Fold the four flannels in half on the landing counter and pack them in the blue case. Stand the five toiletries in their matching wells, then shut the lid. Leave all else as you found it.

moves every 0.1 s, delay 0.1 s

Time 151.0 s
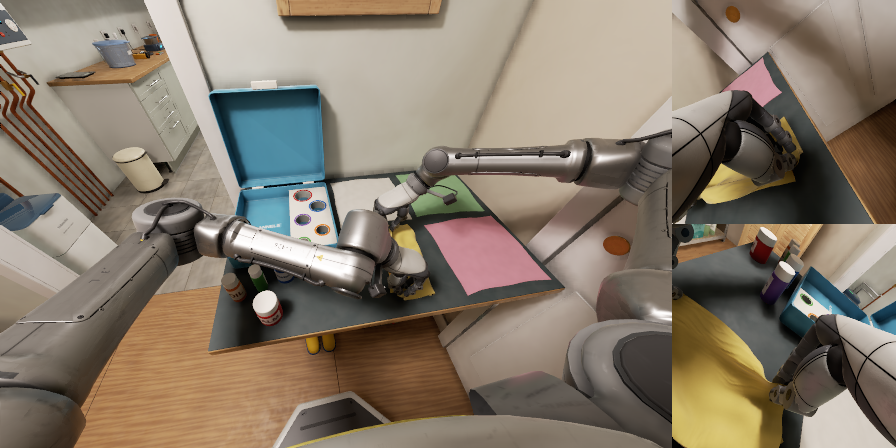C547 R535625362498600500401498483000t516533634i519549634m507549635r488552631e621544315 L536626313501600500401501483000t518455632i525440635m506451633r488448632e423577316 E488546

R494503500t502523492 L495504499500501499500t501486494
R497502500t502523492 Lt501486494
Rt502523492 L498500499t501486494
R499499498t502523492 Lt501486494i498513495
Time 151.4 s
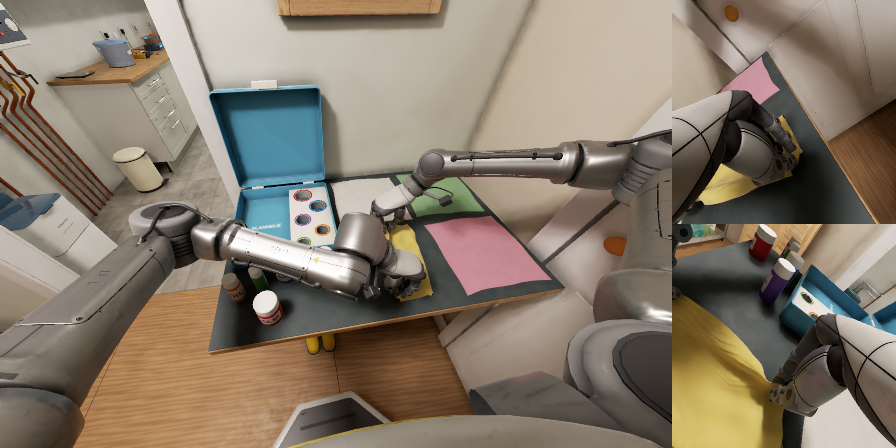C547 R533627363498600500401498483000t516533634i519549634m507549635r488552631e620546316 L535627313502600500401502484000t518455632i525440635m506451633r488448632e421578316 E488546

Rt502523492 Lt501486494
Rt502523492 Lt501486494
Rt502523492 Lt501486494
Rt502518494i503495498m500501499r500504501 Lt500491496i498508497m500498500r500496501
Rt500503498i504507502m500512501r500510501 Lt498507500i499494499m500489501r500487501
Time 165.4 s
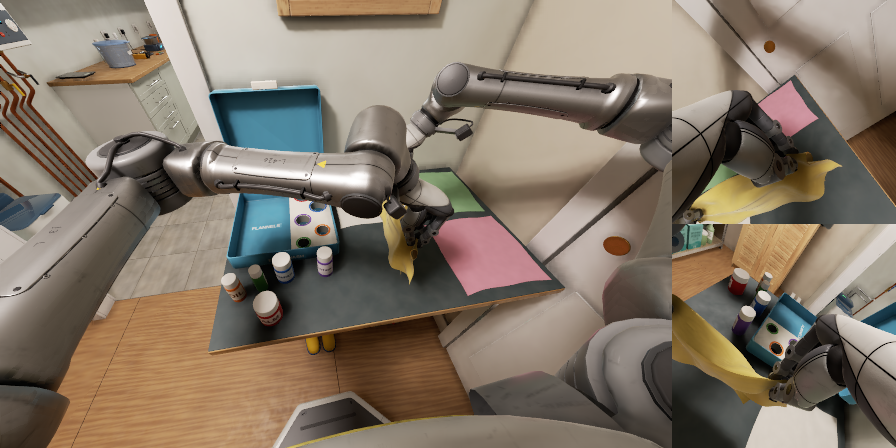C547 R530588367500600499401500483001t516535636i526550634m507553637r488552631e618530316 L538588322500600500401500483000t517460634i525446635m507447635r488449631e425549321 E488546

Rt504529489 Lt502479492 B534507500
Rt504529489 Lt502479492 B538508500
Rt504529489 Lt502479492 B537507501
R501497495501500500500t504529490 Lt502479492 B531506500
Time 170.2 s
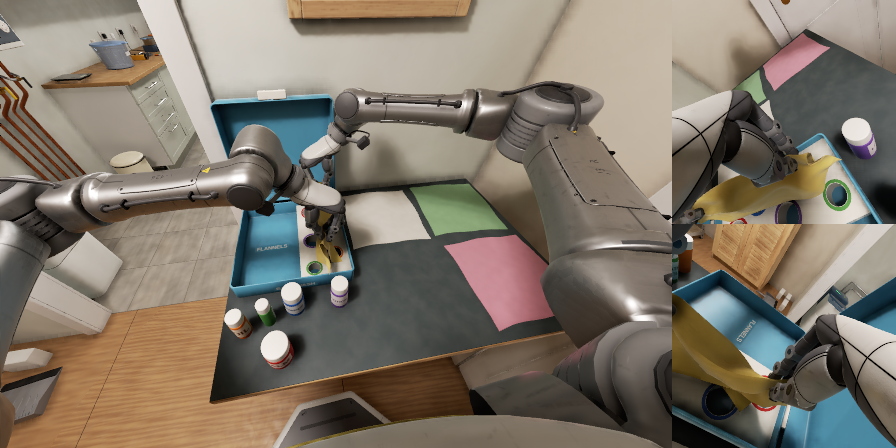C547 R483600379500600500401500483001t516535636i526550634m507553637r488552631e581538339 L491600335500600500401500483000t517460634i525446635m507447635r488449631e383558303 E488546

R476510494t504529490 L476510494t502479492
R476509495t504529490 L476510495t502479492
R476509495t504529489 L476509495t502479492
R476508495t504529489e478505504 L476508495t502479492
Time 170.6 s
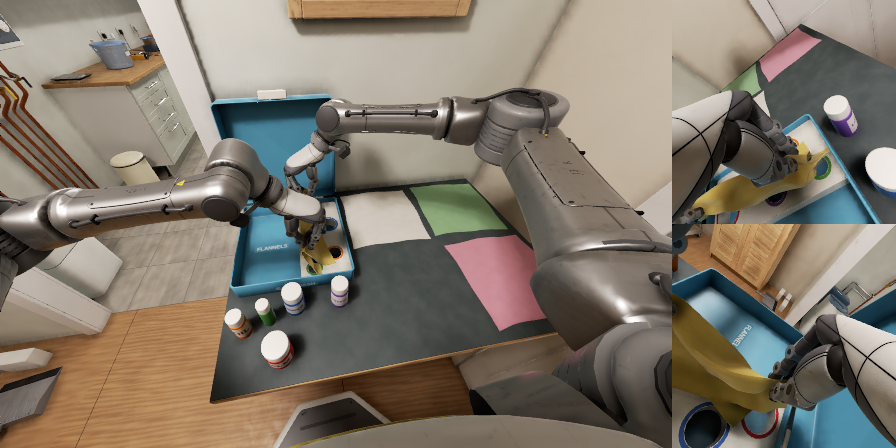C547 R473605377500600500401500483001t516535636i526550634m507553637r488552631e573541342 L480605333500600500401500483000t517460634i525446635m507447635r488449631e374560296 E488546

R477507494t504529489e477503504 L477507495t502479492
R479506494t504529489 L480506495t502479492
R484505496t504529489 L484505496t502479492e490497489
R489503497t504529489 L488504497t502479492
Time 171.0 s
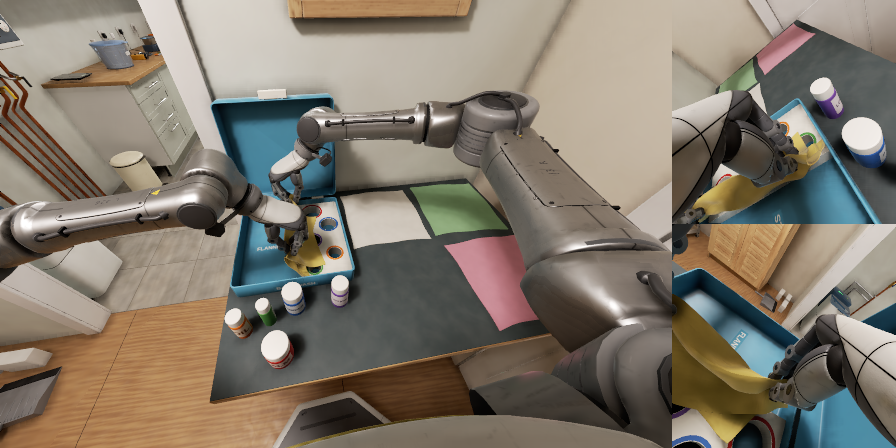C547 R463608375501600500401501483001t516535636i526550634m507553637r488552631e564542344 L470608331501600500401501483000t517460634i525446635m507447635r488449631e367561289 E488546

R493501498t504529489 L493502498t502479492
Rt504529489 Lt502479492
Rt504529490 Lt502479492
Rt504529490 Lt502479492
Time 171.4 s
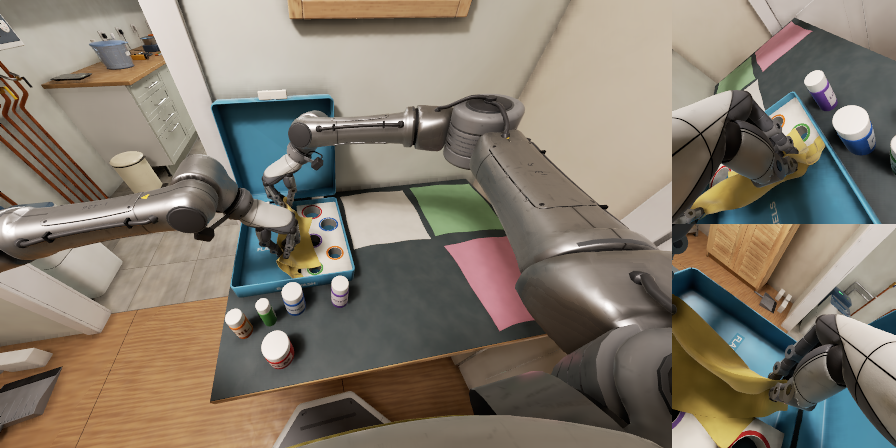C547 R459610375501600500401501483001t516535636i526550634m507553637r488552631e561543344 L466610330500600500401500483000t517460634i525446635m507447635r488449631e364560286 E488546

Rt504529489 Lt502479492
Rt504529489 Lt502479492
Rt504529489 Lt502479492
R502499499t504529489 L502499499t502479492
Rt504529489 Lt502479492
Rt504529489 Lt502479492
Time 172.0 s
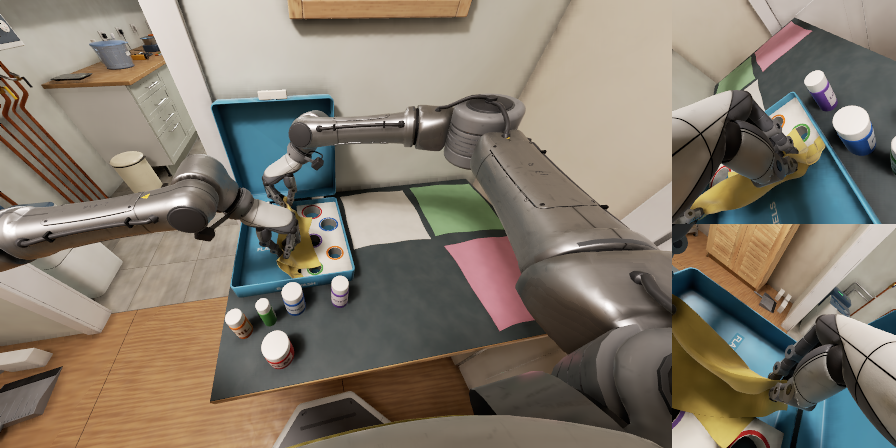C547 R459610375500600500401500483001t516535636i526550634m507553637r488552631e561543344 L467610330500600500401500483000t517460634i525446635m507447635r488449631e365560286 E488546

Rt504529490 Lt502479492
Rt504529490 Lt502479492
Rt504529489 Lt502479492
R499499498t504529489 L499500499t502479492
R497500498t504529489 L497500499t502479492
R494502498t504529489 L494501498t502479492
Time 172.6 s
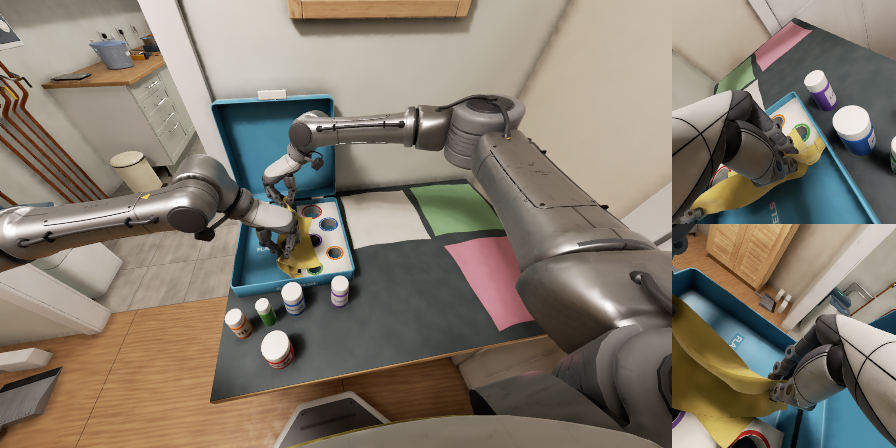C547 R459610375500600500401500483001t516535636i526550634m507553637r488552631e561543344 L466610330500600500401500483000t517460634i525446635m507447635r488449631e364560286 E488546

R491503498t504529489 L491503498t502479492
R489504497t504529489 L489504498t502479492
R488504497t504529489 L487505497t502479492
R487505497t504529490 L487505497t502479492
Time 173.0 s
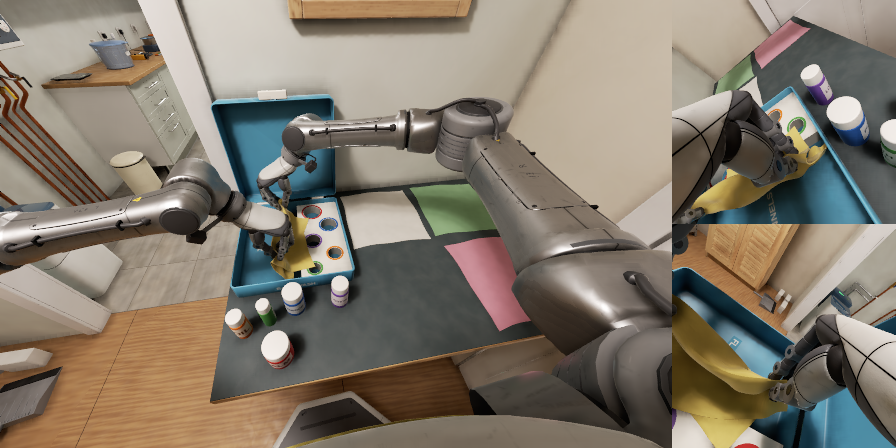C547 R454612374500600500401500483001t516535636i526550634m507553637r488552631e557545344 L462612330500600500401500483000t517460634i525446635m507447635r488449631e362561283 E488546

R488505497t504529490 L488505497t502479492
R489506497t504529489 L489506497t502479492
R489506497t504529489 L489506497t502479492
R489506497t504529489 L489507498t502479492
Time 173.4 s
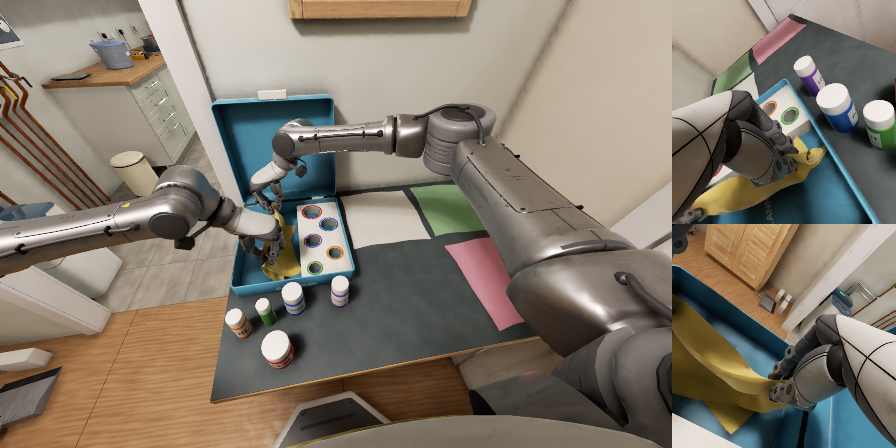C547 R449614374501600500401500483001t516535636i526550634m507553637r488552631e552547345 L456614329500600500401500483000t517460634i525446635m507447635r488449631e359561278 E488546

R489507496t504529489 L489508497t502479492
R489508497t504529489e486505500 L489508497t502479492
R489508497t504529489 L490508497500501501500t502479492
R491508497t504529489 L490509497t502479492
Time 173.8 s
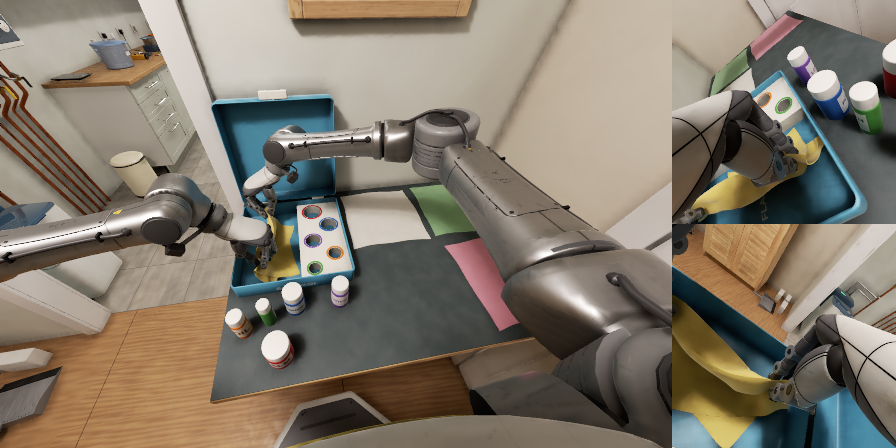C547 R443618373500600500401500483001t516535636i526550634m507553637r488552631e547549344 L451618328500600500401500483000t517460634i525446635m507447635r488449631e356562274 E488546

R492509497t504529490 L491509498t502479492
R493509497t504529490 L493508498t502479492
R494508497t504529489 L494507498t502479492
R496506498t504529489 L496506498t502479492
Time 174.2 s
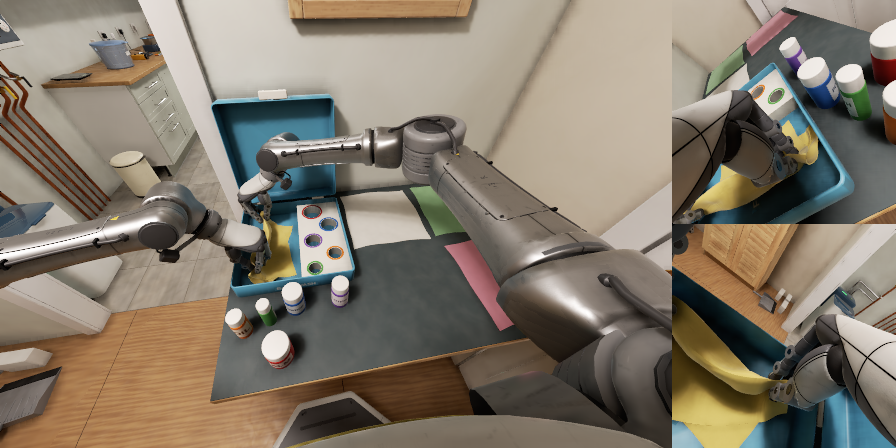C547 R439622372501600500401501483001t516535636i526550634m507553637r488552631e542552344 L447622327500600500401500484000t517460634i525446635m507447635r488449631e355563271 E488546

R497503499t504529489 L498504499t502479492
R499501499t504529489 L499502499t502479492
Rt504529489 Lt502479492
Rt504529489 Lt502479492
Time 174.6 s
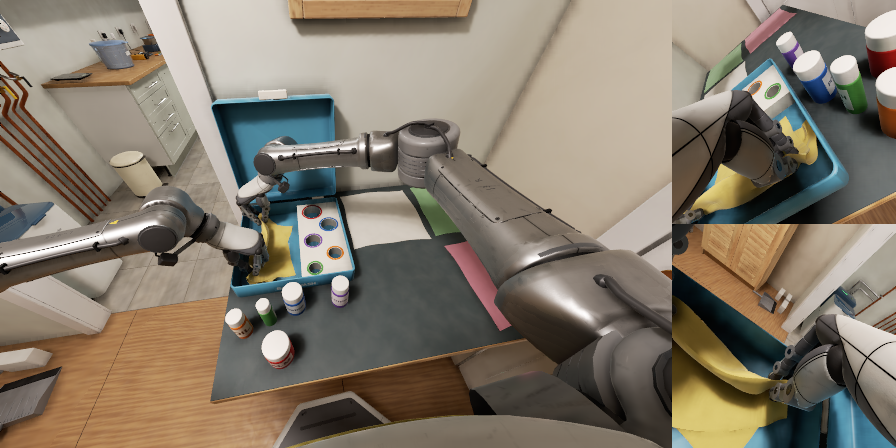C547 R438624372500600500401500483001t516535636i526550634m507553637r488552631e540553344 L445624327500600500401500484000t517460634i525446635m507447635r488449631e354564270 E488546

Rt504529489 Lt502479492
Rt504529490 Lt502479492
Rt503522492i497496498m499497496r500504500 Lt501485495i498507497m500501498r500496501
Rt501508496i499509501m499508498r500513501 Lt499499499i500494500m500491500r500491500
Rt499496499i500522503m499514499r500516500 Lt498509500i500482501m500485500r500478502
Rt499492500i500520501m499516500 Lt498512501i500483500m500483500r500483500
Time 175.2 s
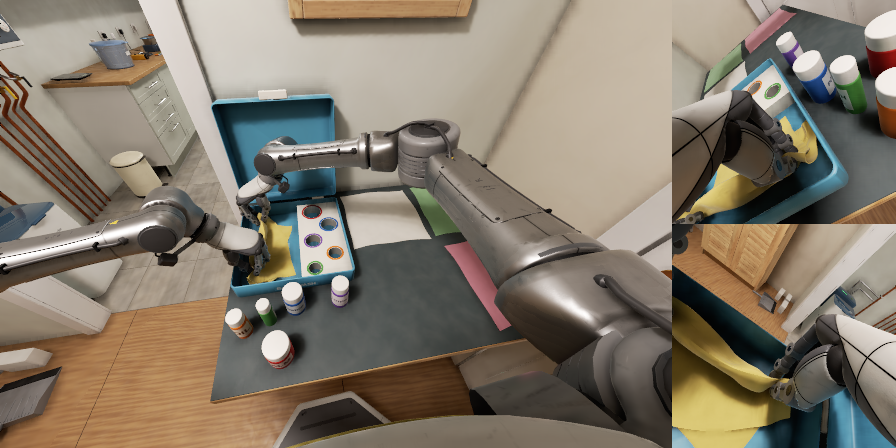C547 R438624372500600500401500483003t517539634i526556635m507559635r488560632e540553344 L445624327500600500401500484001t517459633i525443636m507442635r488442632e354564270 E488546

Rt498490501i499513500r500509500 Lm500490500
Rt499496500i499503499m500505500 Li500497499
Lt500501500
hold
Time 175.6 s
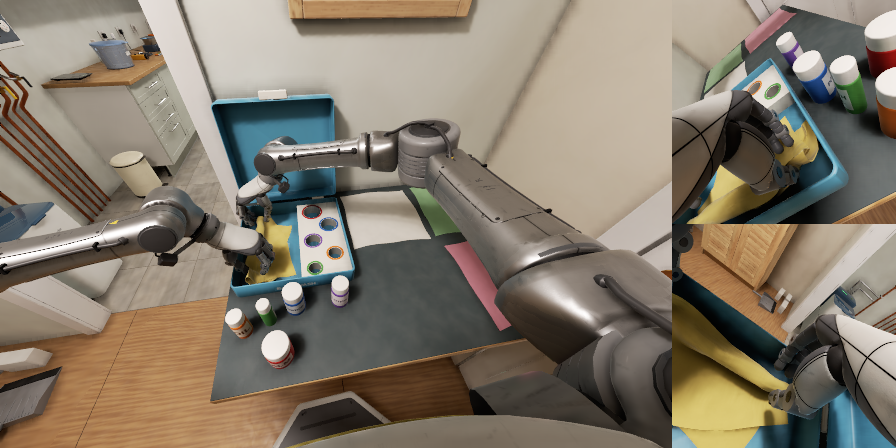C547 R438624372500600500401500483026t515530634i525572636m506571635r488572632e540553344 L445624327500600500401500484026t515470634i525428635m507429635r488428632e354564270 E488546

Rm500501501
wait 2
R501496499 L501496499
R501493499m501501500 L501493499
R500489498 L501489500
R500486498500500501500 L501486500500499500500
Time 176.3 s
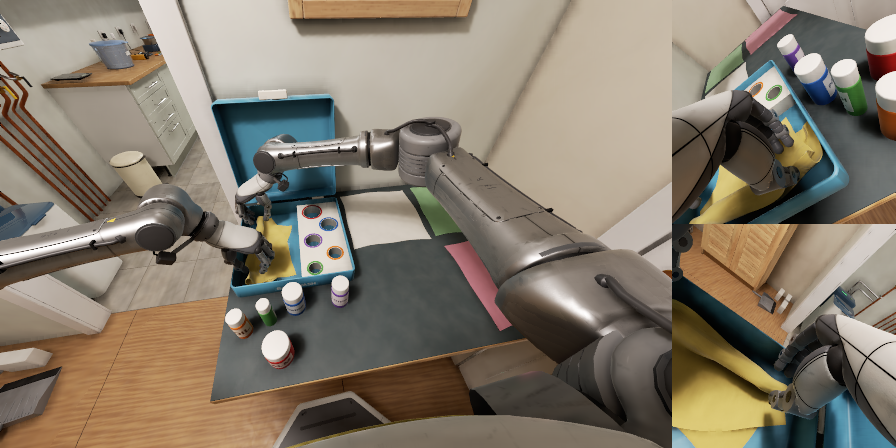C547 R438622372500600500401500483027t515529634i525572636m507572636r488572632e541553344 L445622327500600500401500484025t515470634i525429635m507429635r488428632e354563270 E488546

R501484498m500499500 L501484499
R502484497e499490501 L501484498
R503484497 L501484499
R503485498 L501486499500500499500
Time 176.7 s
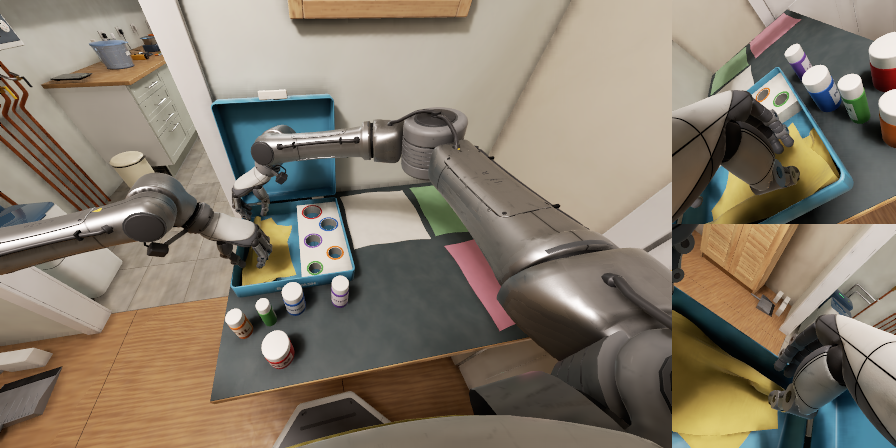C547 R437616371500600500401500483026t515529634i525572636m507572636r488572632e541549344 L445616327500600500401500483025t515470634i525429635m507429635r488428632e353559269 E488546

R506487498 L503488499
R510488498 L504488499500500500500
R514489498 L505489498
R517490497 L506490498
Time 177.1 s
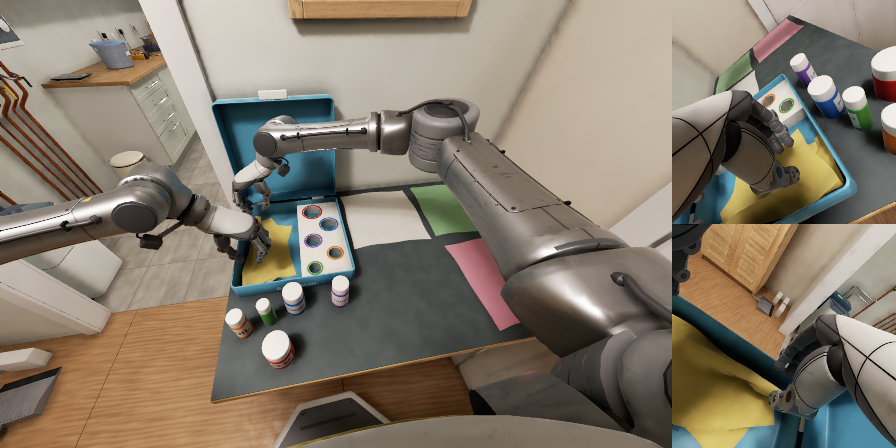C547 R441611371500600500401500484026t515529634i525572636m507571636r488572632e544545344 L446611327501600500401501483025t515470634i525429635m507429635r488428632e353557270 E488546

R518492498 L507491498
R516493498 L507493498
R513495498 L505496498
R509497498 L504497498
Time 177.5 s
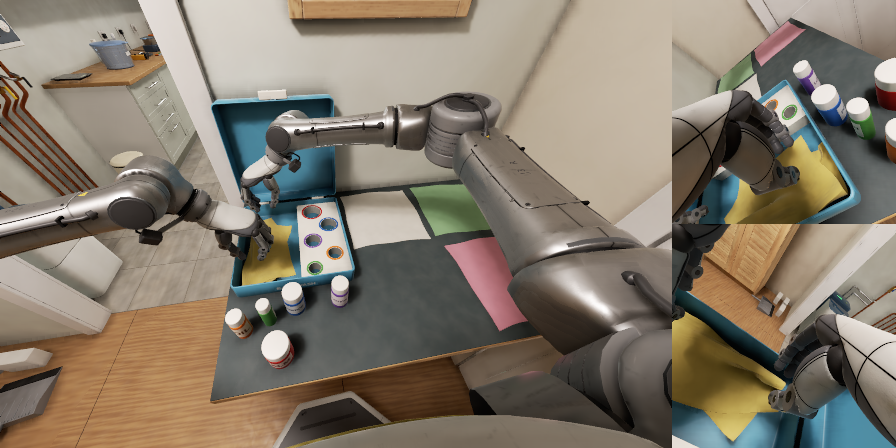C547 R447607370499600500401499483026t515529634i525572636m507571636r488572632e552543344 L448607327500600500401501483025t515470634i525429635m507429635r488428632e354555271 E488546

R505498499
hold
hold
hold
R500499499500500501500t500497500i500503500m499503500r500503499 L502500500t499504500i500496500m500496500r500497500
